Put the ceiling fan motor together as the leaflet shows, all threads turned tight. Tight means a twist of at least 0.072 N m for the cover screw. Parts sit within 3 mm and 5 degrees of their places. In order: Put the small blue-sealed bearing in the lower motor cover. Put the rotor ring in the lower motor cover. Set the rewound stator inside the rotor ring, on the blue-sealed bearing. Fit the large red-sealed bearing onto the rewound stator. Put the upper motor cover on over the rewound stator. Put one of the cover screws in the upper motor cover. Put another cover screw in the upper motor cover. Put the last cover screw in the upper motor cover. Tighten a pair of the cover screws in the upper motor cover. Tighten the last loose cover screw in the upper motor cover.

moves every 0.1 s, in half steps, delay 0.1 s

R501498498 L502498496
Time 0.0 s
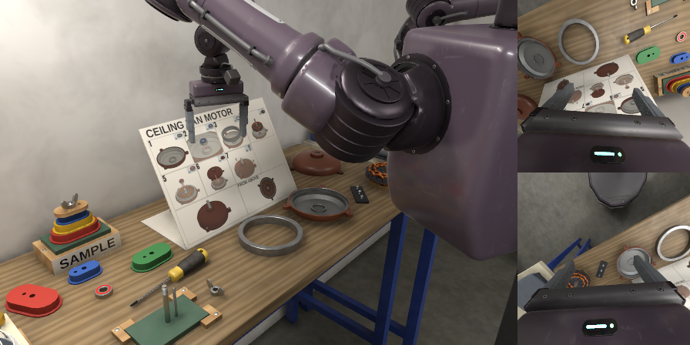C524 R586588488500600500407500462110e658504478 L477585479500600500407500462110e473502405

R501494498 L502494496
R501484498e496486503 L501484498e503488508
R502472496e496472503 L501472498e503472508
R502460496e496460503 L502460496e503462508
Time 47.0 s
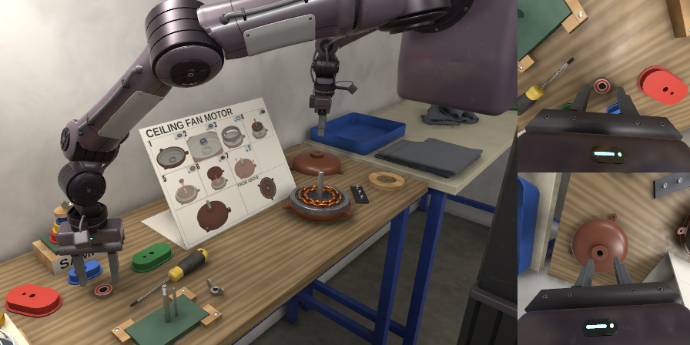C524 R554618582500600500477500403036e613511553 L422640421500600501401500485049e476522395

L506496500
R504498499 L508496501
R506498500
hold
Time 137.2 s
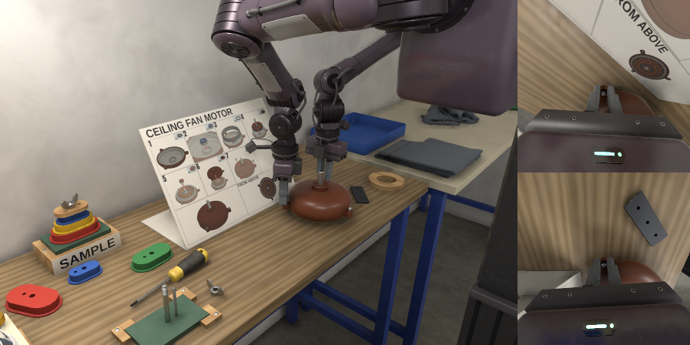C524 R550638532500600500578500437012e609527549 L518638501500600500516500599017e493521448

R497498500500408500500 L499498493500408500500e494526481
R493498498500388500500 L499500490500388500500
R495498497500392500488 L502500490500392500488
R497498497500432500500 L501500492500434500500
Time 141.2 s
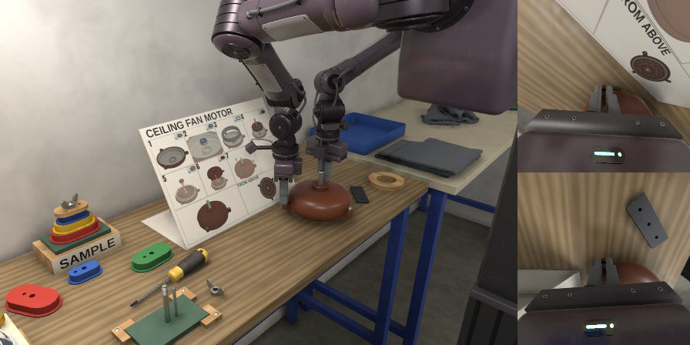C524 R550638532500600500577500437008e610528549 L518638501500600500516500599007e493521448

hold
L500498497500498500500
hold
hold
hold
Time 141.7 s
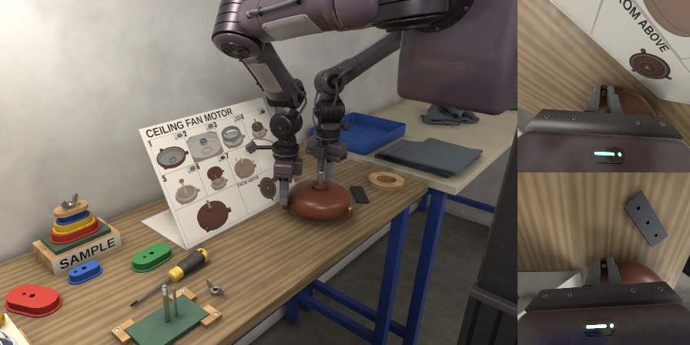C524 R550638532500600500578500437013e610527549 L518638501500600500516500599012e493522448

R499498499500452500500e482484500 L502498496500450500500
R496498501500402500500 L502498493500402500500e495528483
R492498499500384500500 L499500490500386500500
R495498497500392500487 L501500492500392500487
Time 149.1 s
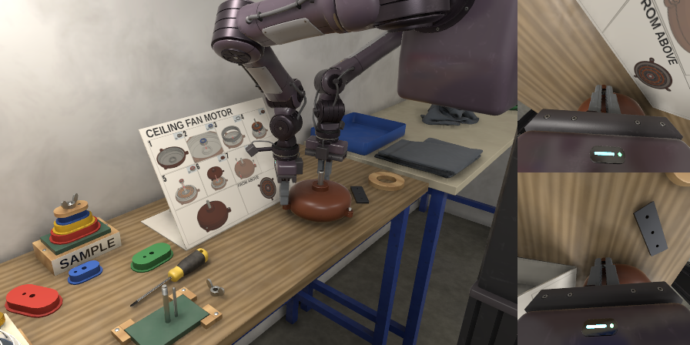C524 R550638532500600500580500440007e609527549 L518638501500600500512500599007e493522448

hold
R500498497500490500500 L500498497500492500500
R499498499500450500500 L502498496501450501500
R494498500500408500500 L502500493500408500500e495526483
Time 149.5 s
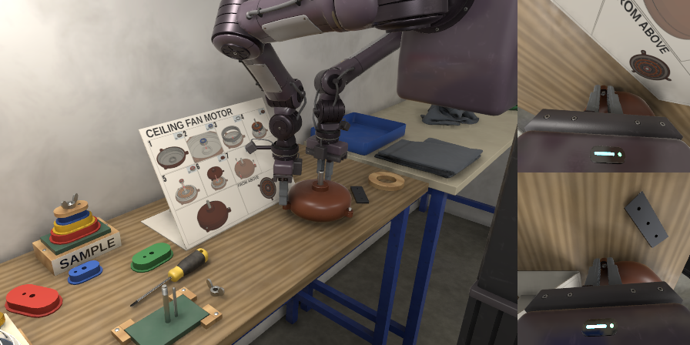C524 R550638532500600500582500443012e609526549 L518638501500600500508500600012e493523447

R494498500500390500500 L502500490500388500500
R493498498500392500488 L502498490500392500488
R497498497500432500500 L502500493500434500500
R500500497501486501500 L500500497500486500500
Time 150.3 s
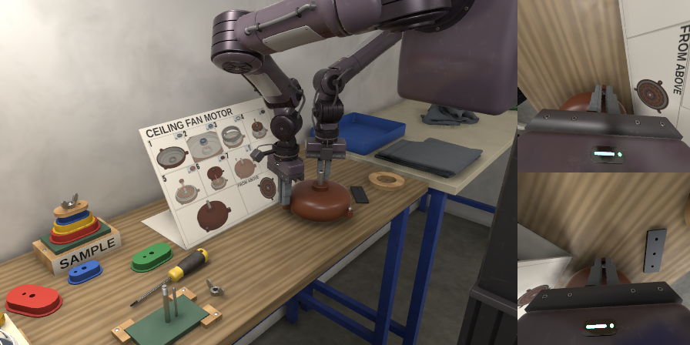C524 R549638532500600500596500473007e608525549 L518638500500600500475500597007e492524446

R504500496499568501505 L501500501501568501505
hold
hold
R499498499500492500500 L500498497500490500500
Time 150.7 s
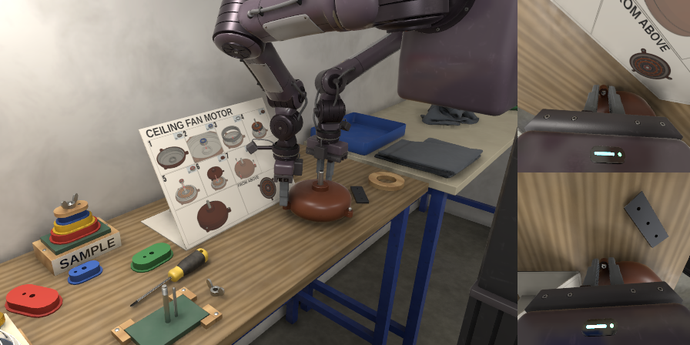C524 R550638532499600500578500437012e610528549 L518638501500600500516500599017e493522448

R497498500500452500500e480484499 L500498494500450500500
R496498498501408499500 L499498493500408500500
R494498500501388499500 L501498492500388500500
R495498497500392500488 L502498490500392500488
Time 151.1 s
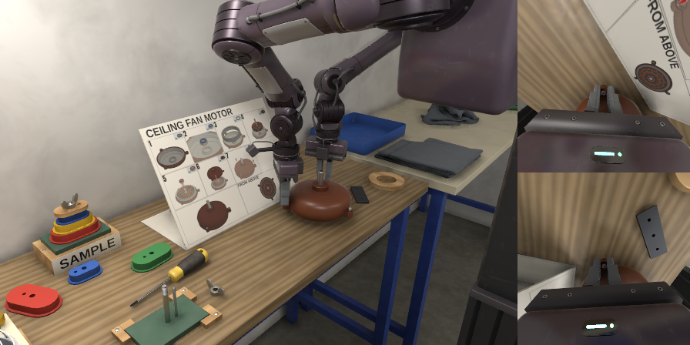C524 R549638532500600500598500479012e606523549 L518638500500600500469500595012e492527444

R497498497500432500500 L502500493500434500500e499518490
R500498497500486500500e490492498 L500500497500486500500
R504498499500546500500 L500500500500546500500
R504498499501592501500 L500500503500592500500
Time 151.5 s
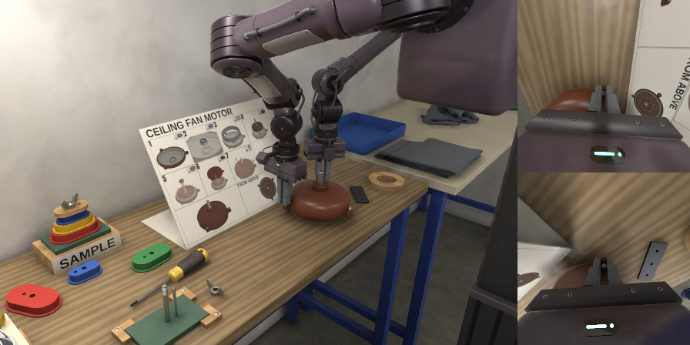C524 R549638532500600500599500512008e605522549 L518638499500600500439500580007e492528443

R506498498501614501500 L500500503501614501500
R506498498500610500500e520526498 L501500504501610501510e511466530
R506498498499568501500 L501500501500568500505
R503498497500524500500
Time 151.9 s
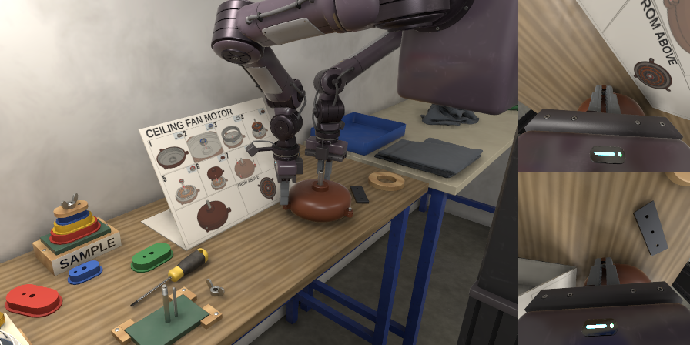C524 R550638532500600500580500440008e610527549 L518638501500600500512500599007e493522448

hold
hold
L500498497
hold
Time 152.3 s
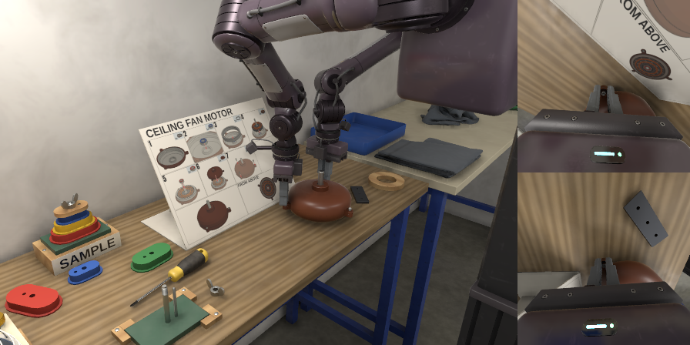C524 R550638532500600500577500436008e610527549 L518638501500600500516500599012e493522448

hold
hold
L502498496500452500500
L502498493500402500500
L501500489500384500500e494536476
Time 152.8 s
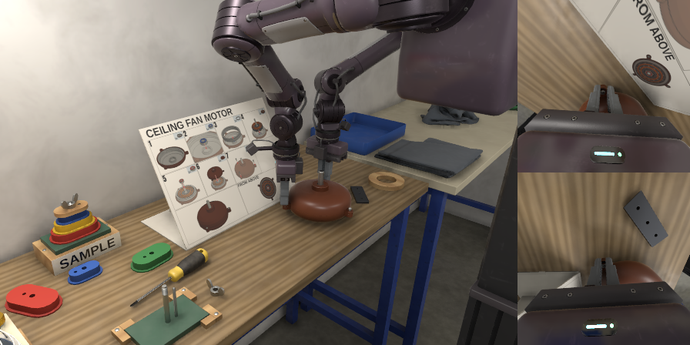C524 R550638532500600500577500436008e610527549 L518638500500600500480500598012e492525445

L501500492500392500488e497530479
L502500493500434500500
L502500496500486500500
L500498503500546500500
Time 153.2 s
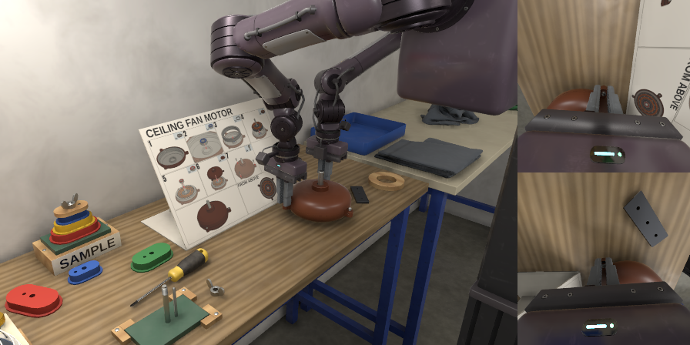C524 R550638532500600500577500437008e610527549 L518638499500600500436500577012e491529442

L498498504500592500500
L500498503501612501500e508466527
L501498504501610501500
L501498501500570500500
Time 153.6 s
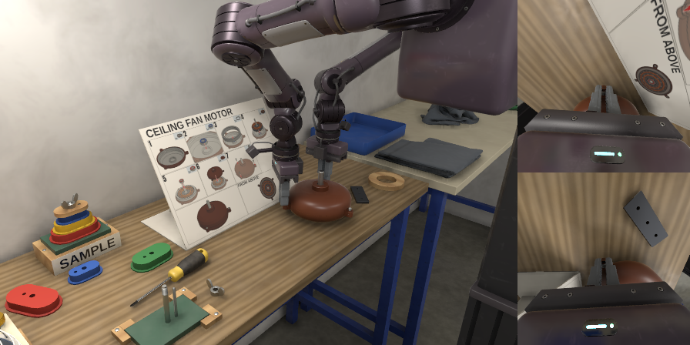C524 R550638532500600500577500437008e610527549 L518638501500600500506500600008e493523447

hold
hold
hold
R500500497500500500510 L500498497500500500510
R500500497500500500505 L500498497500500500505
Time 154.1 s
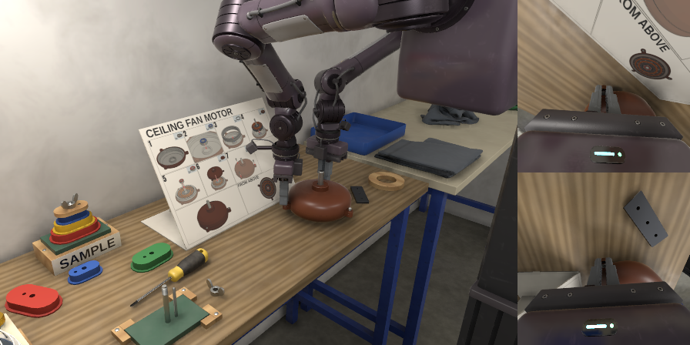C524 R550638532500600500577500437008e610527549 L518638501500600500516500599008e493522448

hold
hold
hold
hold
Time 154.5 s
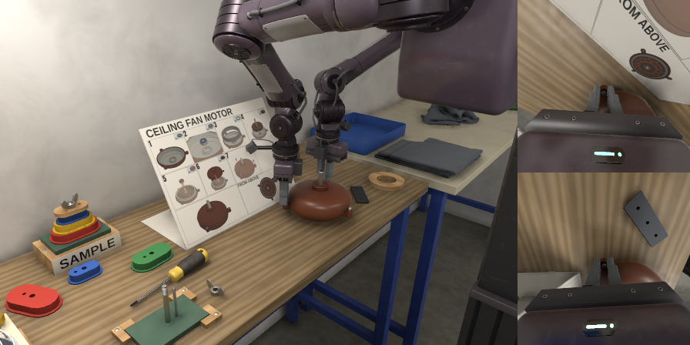C524 R550638532500600500577500437013e610527549 L518638501500600500516500599013e493522448

R499498499500474500500 L500498497501474501500
R497498500500428500500 L500498494500428500500e495520486
R494498500501396501500 L502498490500396500500
R493496498501386501500 L501498492500386500500
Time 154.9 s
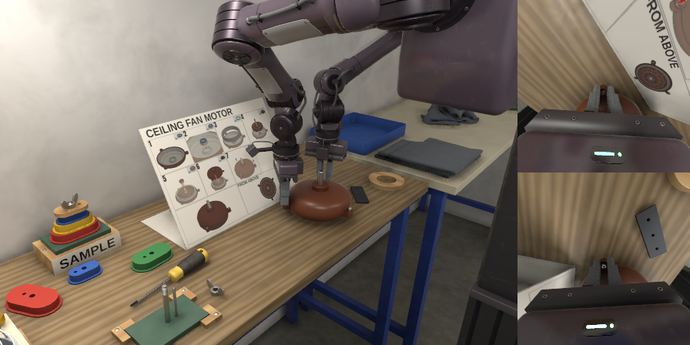C524 R549638532500600500598500478013e607524549 L518638500500600500470500595013e492526445

R496498498500412500487e470474497 L502500493500412500487
R499498499500458500500 L500500494500458500500
hold
hold
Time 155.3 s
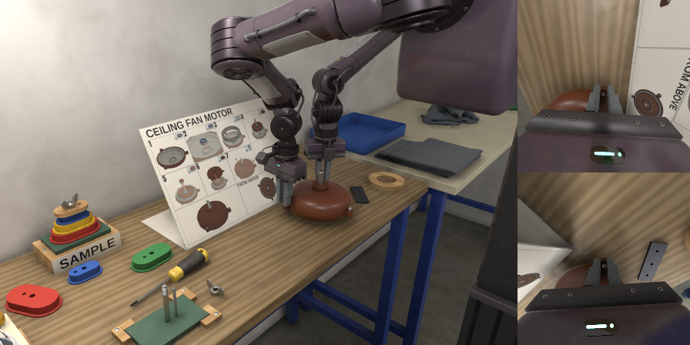C524 R549638532500600500598500519008e604521549 L518638499500600500435500576010e492530442

R500498497500500500500
L503498500
R503498497500526500500 L501498501501526499500
R504498496500572500500 L501498504501572499500e506474522
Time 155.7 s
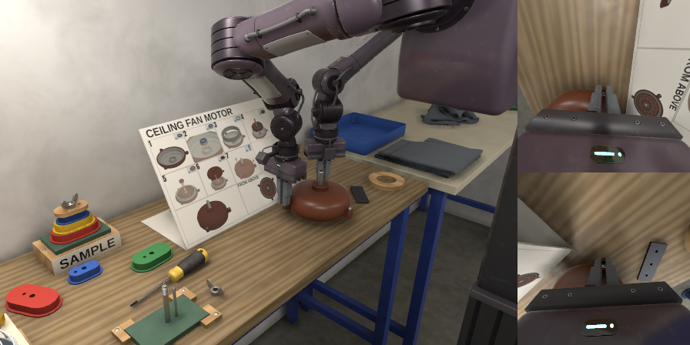C524 R549638532500600500599500511008e604521549 L518638499500600500441500580007e491529442

R506500498500606500500 L501500504501606501500
R506500495499616501500 L502500506501616501500
R504500496499590501500 L503500503500590500500
R503500497500544500500 L500500500500542500500
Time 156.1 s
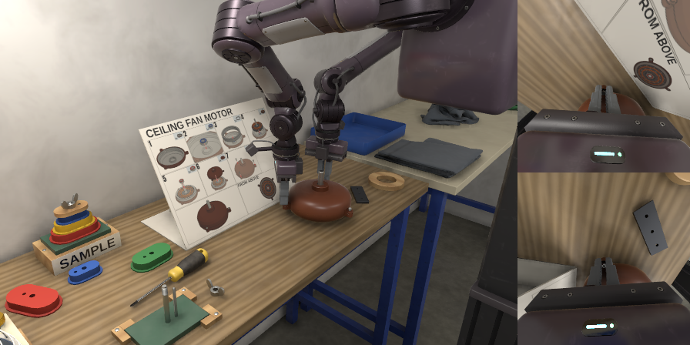C524 R550638532499600500580500441008e610527549 L518638501500600500512500599007e493522448

hold
hold
R501500499500500500510 L499500499500500500510
R501500499500500500505 L499500499500500500506
hold
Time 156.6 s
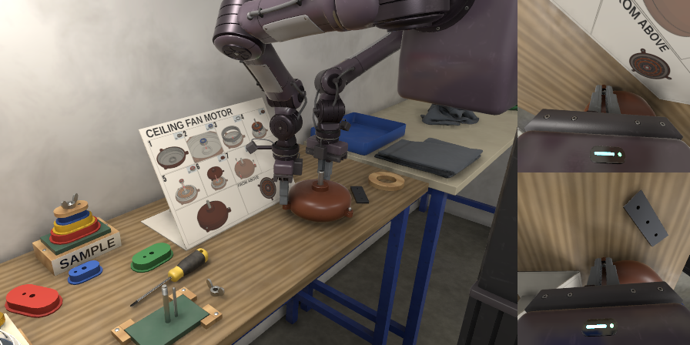C524 R550638532500600500577500436008e610528549 L518638501500600499516500599007e493522448

L499500499501500501500
hold
L502498496
R500494497 L502494496
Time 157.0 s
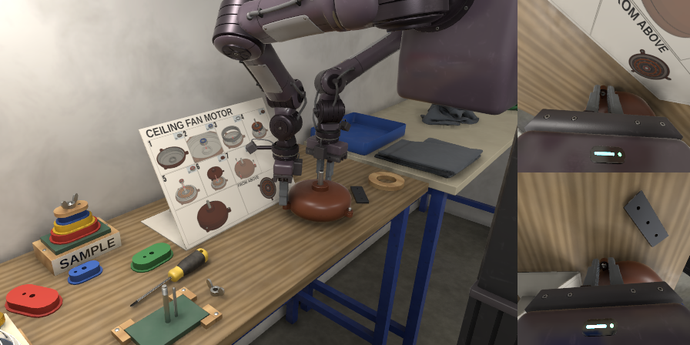C524 R550638532500600500577500436013e610528549 L518638501500600500516500599013e493522448

R500478497 L499474496
R500456494500498500500 L495450494e486464496
R504428483500484500500e503460513 L477426477500494500500
R509414471501466499503 L457414458500488500500
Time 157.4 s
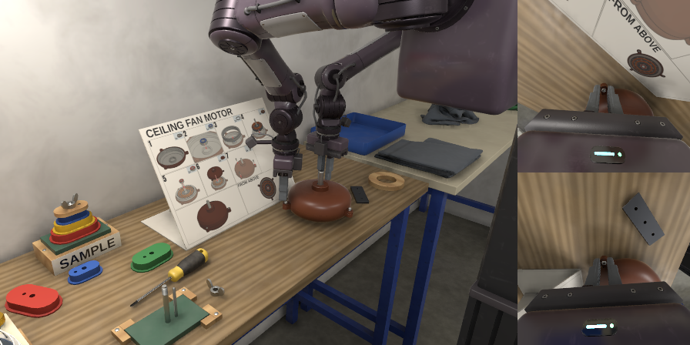C524 R550632531500600500579500438013e612523551 L517631500500600500516500599013e489515445

R513430457501446499500 L433426436500482500500
R513456443500430500500 L418448423499478499500
R517474434500418500500 L412458418499476499500
R518484430500410500505e475484496 L413464422500476500500
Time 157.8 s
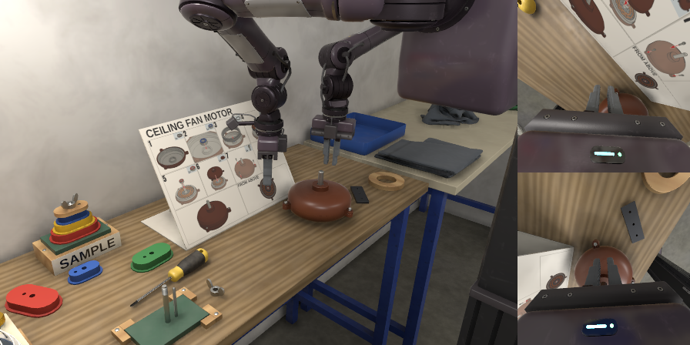C524 R553619521499600500598501478013e612516552 L502616486500600500501500600013e478506425

R521492428501408499500e469486495 L419482427500478500500
R521498428500406500500e462488491 L433502436500482500500
R523506429500406500500 L460522461500488500500
R523514429500408500500 L484528485
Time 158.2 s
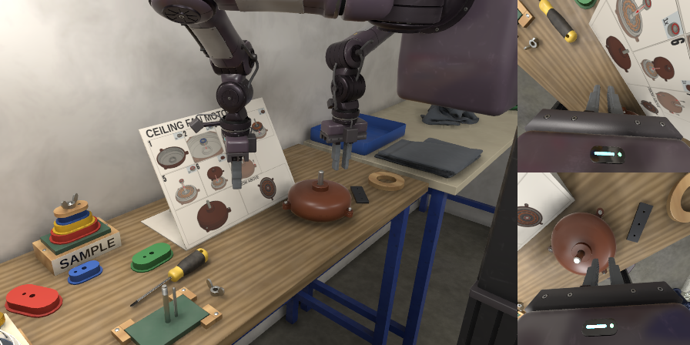C524 R556617508500600500592500539018e606514551 L486614473500600500487500599013e474504411

R523526432500410500500 L499520499
R521538439500416500503
R516550454500438500500
R510556472500466500500
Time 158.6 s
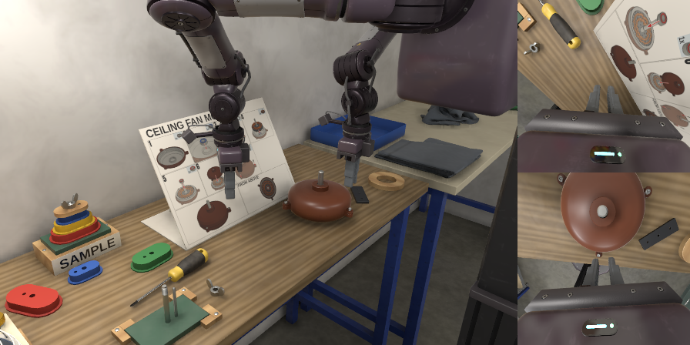C524 R561624492500600500542500591018e595518545 L484618471500600500485500599013e474506410

R505548488500486500500
R503534497
R503516500
hold
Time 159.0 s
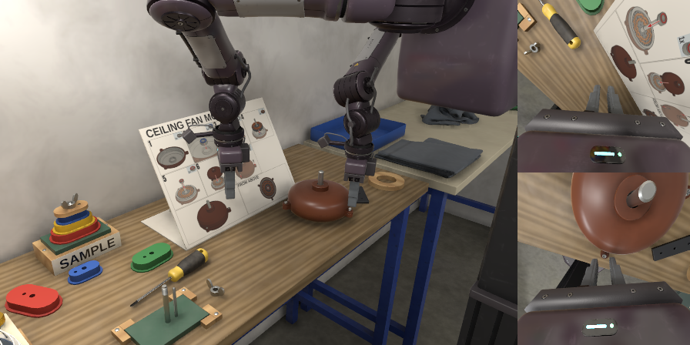C524 R561634489500600500532500595021e593523543 L484618471500600500485500599013e474506410

hold
hold
hold
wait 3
R504500502 L504498502
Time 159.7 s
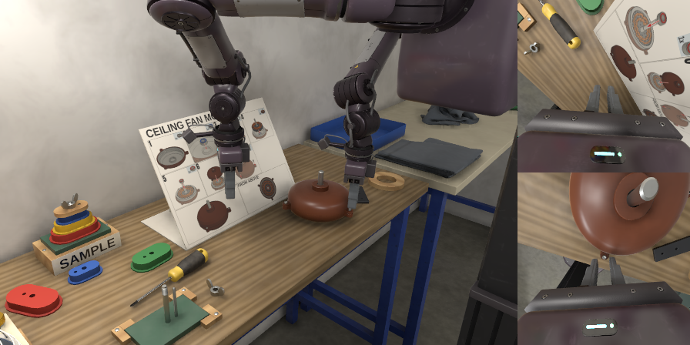C524 R562634489500600500532500595021e593523543 L484618471500600500485500599013e474506410

hold
hold
hold
hold
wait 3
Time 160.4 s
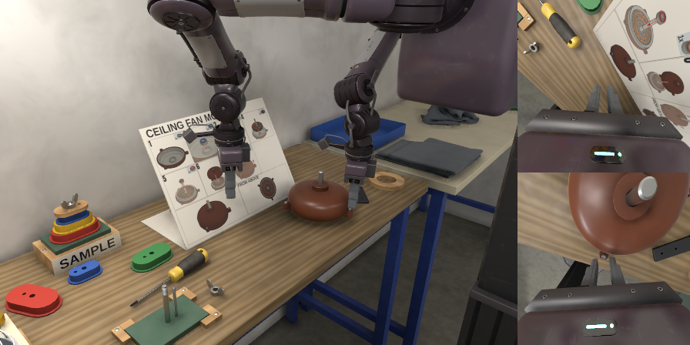C524 R562634490500600500532500595021e593523543 L484618471500600500485500599013e474506411

hold
R503506500500498500495
R503514500
R503516500e497504497
R503514500e497504497
Re499502499 L504500499
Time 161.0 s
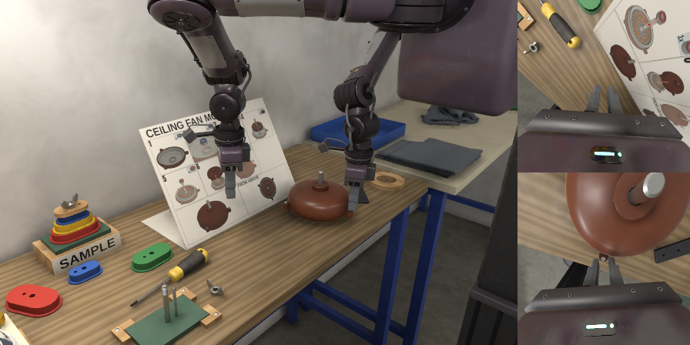C524 R562637490500600500531500595016e593524543 L484618471500600500485500599013e474506411

hold
hold
hold
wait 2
R501500499499502501484
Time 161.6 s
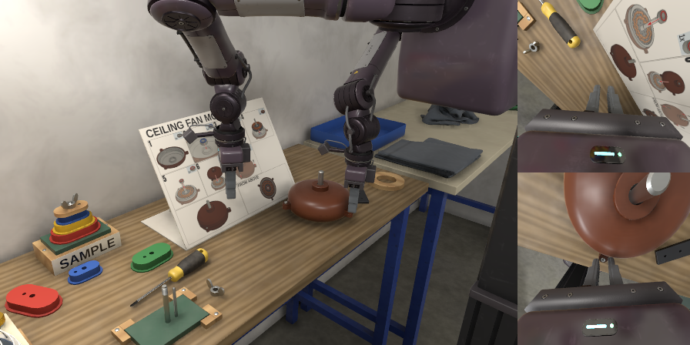C524 R562637490500600500531500595016e593525542 L485618471500600500485500599013e474506411

hold
R501500499500502500500
R501500499500510500500
R500500497500548500500
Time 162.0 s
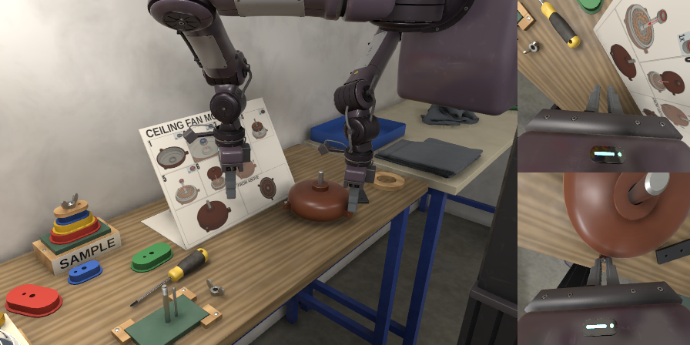C524 R562638490500600500535500594008e593525543 L485618471500600500485500599013e474506411

R499500496500592500500
R499500496500612500500e525534502
R497500497500608500510
R499500499500566500505
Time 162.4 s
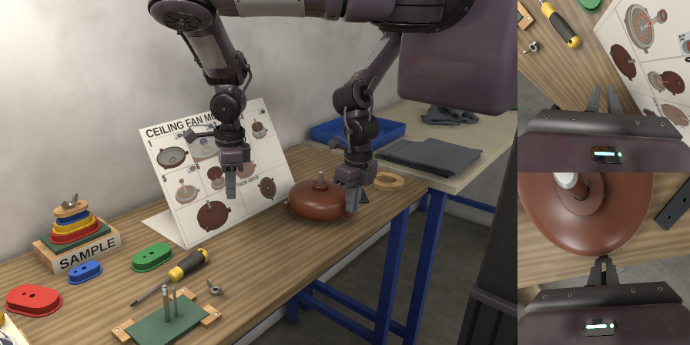C524 R561638489500600500589500545008e599532543 L485618471500600500485500599013e474506411

R501498499500522500500
hold
R503498500500490500500
R504498502500450500500
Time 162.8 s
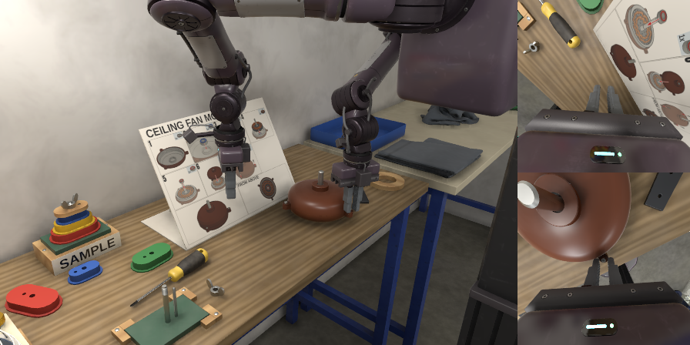C524 R561638489500600500592500538013e599533543 L484618471500600500485500599013e474506411

R507500502500408500500
R505500503500388500500e469462498
R505498503500394500487
R504498502500434500500 L501498499
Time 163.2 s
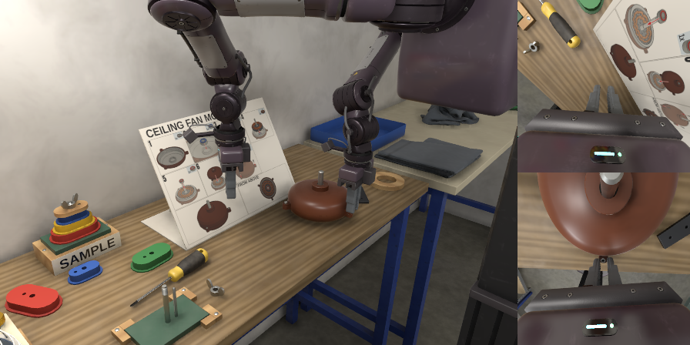C524 R562638490500600500542500591008e594526543 L485618471500600500485500599013e474506411

R503498500500484500500
R503498497499546501500
R500498494499594501500
R499498496500612500500e524532500
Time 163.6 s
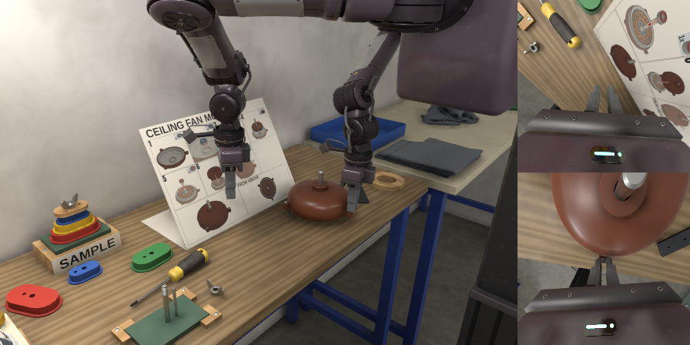C524 R561638489500600500564500577008e596529543 L484618471500600500485500599013e474506411

R499498496500608500510
R500498497500568500505
hold
hold
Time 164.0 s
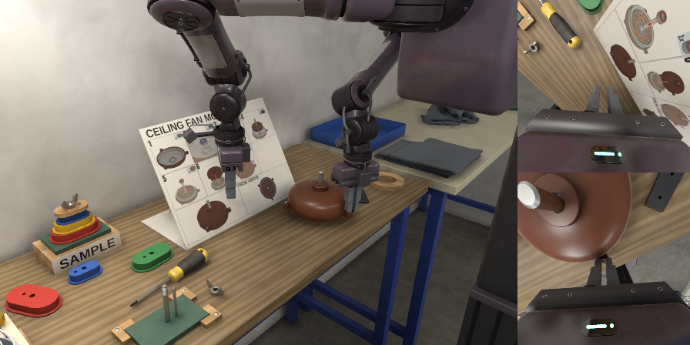C524 R561638489500600500594500535012e600533543 L484618471500600500485500599013e474506411

R503498500500490500500
R504500502500450500500
R506500500500408500500
R505498503500388500500e469460501
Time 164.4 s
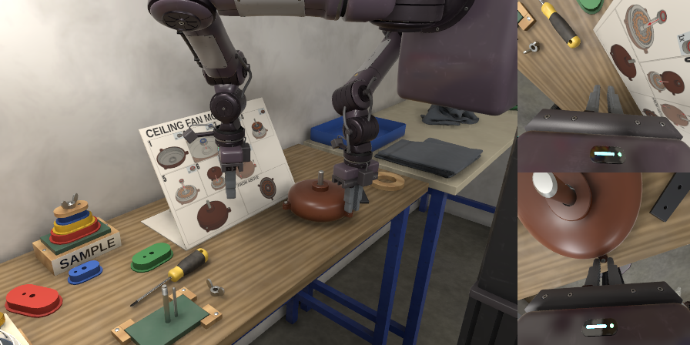C524 R561638489500600500575500566013e597530543 L485618471500600500485500599013e474506411

R505498503500392500487
R504500502500434500500
R503500500500486500500
R502500496500546500500
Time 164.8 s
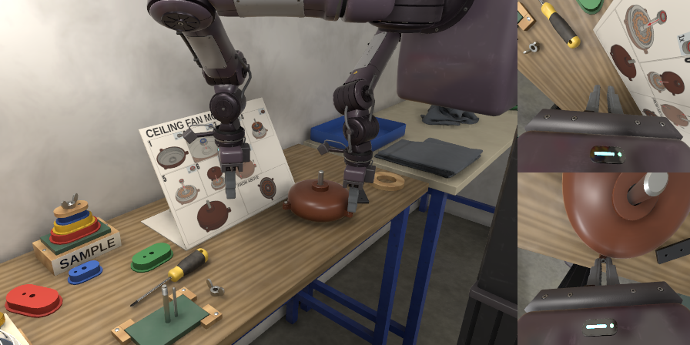C524 R562638490500600500534500594008e593525543 L484618471500600500485500599013e474506411

R500500494500594500500
R499500496500614500500e527534500
R499500496500610500510
R500500497500568500505
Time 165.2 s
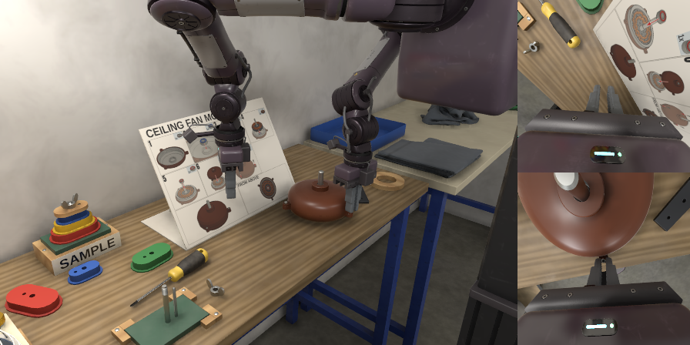C524 R561638489500600500590500545008e599532543 L484618471500600500485500599013e474506411

hold
hold
R501500499500490500500
R503498500500450500500
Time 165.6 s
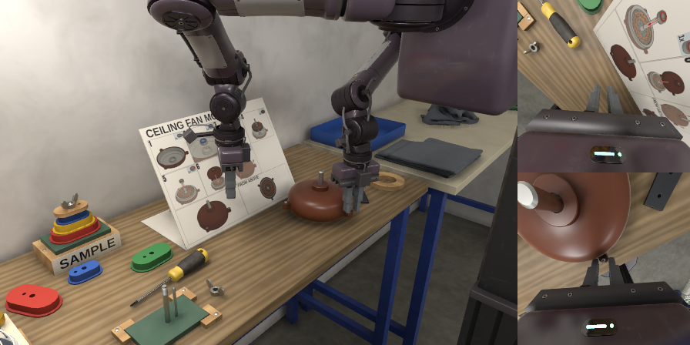C524 R561638489500600500592500538013e599533543 L484618471500600500485500599013e474506411

R505498503499408501500
R507498505500388503500e472460501
R505498503501392501487
R504498502500432500500
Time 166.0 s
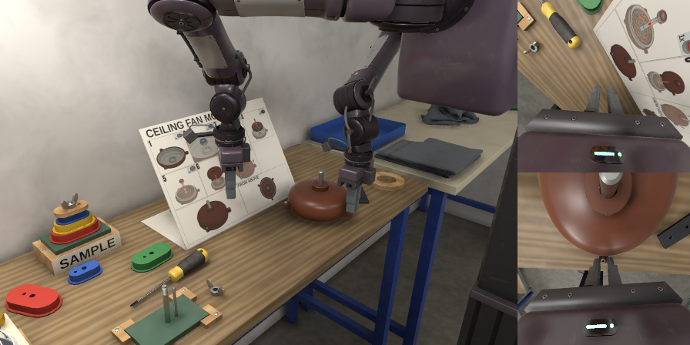C524 R562638490499600500550500587008e596528543 L485618471500600500485500599013e474506411

hold
hold
hold
R502500496500550500500
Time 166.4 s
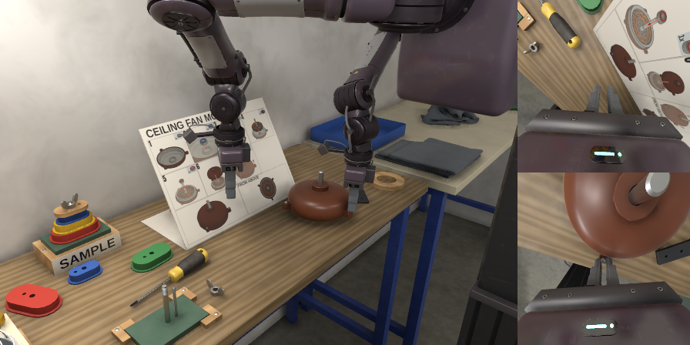C524 R562638490500600500532501595008e593525543 L484618471500600500485500599013e474506410

R500500494500598500500
R499500496500616500500
R499500496500608500510e523530499
R500500497500568500505
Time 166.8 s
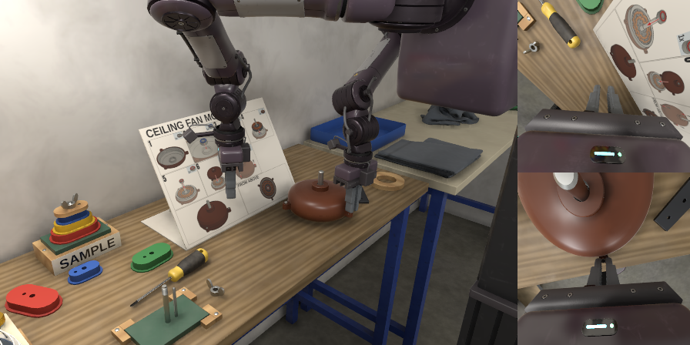C524 R561638489500600500589500545008e599532543 L485618471500600500485500599013e474506410

hold
hold
R501498501500490500500
R504498502500450500500
